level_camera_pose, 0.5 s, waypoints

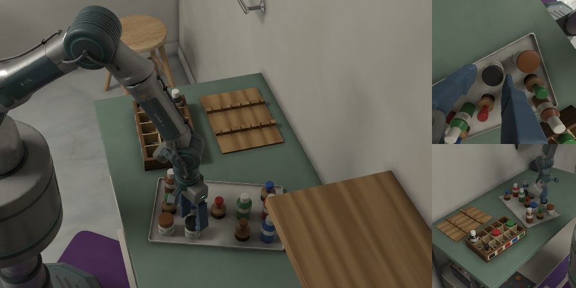R -33 1356 1052, -1 100 0, -68 0 73, 52. Base. Camera 1432, 3 72 70, 100 -4 0
R492839513499600500432500573052 B500500500

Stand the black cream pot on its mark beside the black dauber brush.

R492844513500600500432500573052
